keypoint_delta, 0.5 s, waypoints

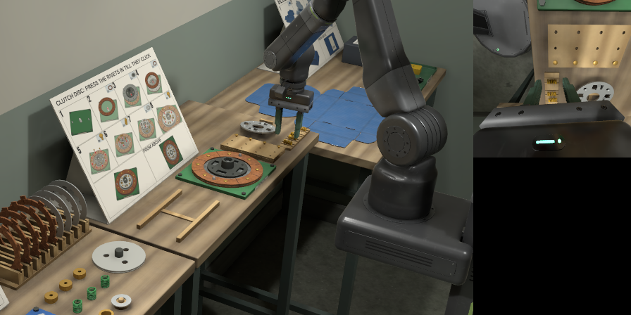R 202 888 1933, 0 100 0, -94 0 34, 42. Base. Camera 939, 3 45 89, 100 -7 0

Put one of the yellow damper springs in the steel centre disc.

R505507512499500494503500506 B500500500
